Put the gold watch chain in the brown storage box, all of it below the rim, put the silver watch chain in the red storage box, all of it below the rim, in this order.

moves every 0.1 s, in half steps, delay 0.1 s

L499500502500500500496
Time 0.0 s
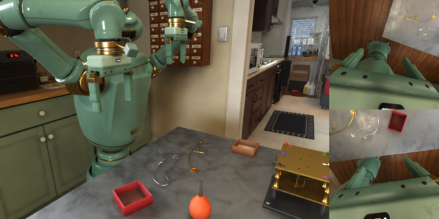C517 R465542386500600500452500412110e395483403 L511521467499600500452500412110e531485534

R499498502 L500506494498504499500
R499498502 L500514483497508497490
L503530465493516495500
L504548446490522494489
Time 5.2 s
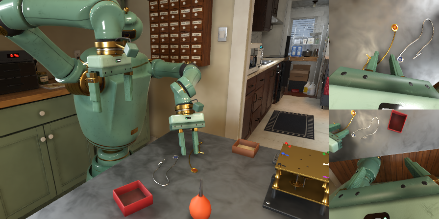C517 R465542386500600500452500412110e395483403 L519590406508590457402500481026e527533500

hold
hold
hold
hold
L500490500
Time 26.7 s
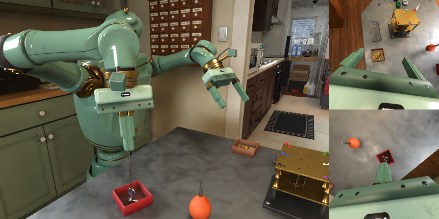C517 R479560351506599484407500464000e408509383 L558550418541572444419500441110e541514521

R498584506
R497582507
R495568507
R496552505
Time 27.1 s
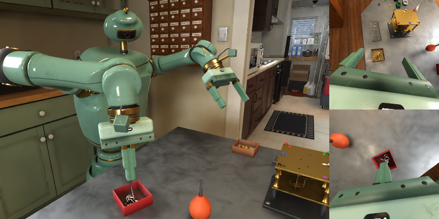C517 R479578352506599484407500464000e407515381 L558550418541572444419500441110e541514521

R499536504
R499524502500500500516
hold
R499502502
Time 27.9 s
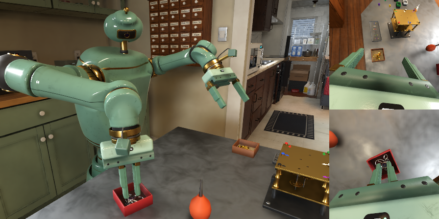C517 R479586353506599484407500464016e407517380 L558550418541572444419500441110e541514521

R500484500
R497468501500500500505
R497444503
R493424506500500500537e489484506
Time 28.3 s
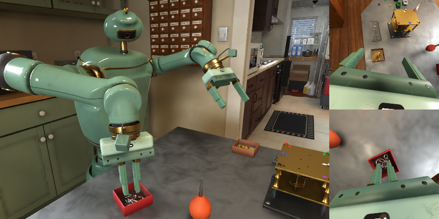C517 R479581353506599484407500464021e406515381 L558550418541572444419500441110e541514521

R483412510e477488508
R469408518500500500540
R461414521500500500537
R463424522499500502522
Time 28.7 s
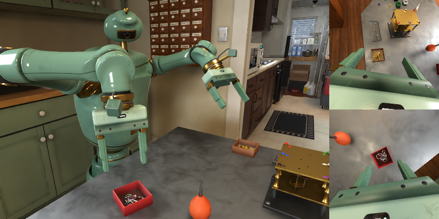C517 R474563356507598484407501464096e400512383 L558550418541572444419500441110e541514521

R472444517501500503500
R483462510
R490482504
hold
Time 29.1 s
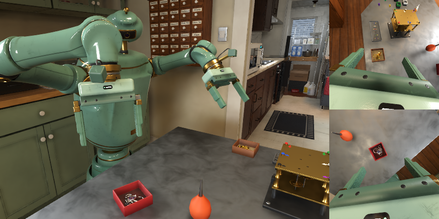C517 R469552358506598484407500464110e397510385 L558550418541572444419500441110e541514521

hold
hold
hold
hold
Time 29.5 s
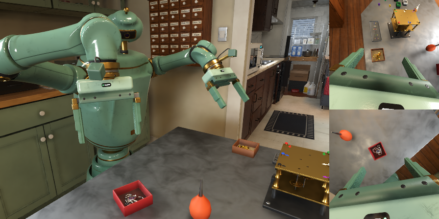C517 R469552358506599484407500464110e397510385 L558550418541572444419500441110e541514521

hold
hold
hold
hold
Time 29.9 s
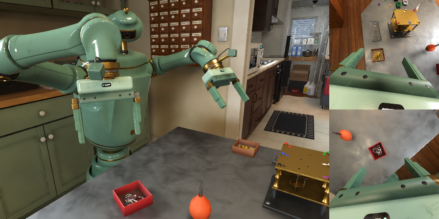C517 R469552358506599484407500464110e397510385 L558550418541572444419500441110e541514521

done
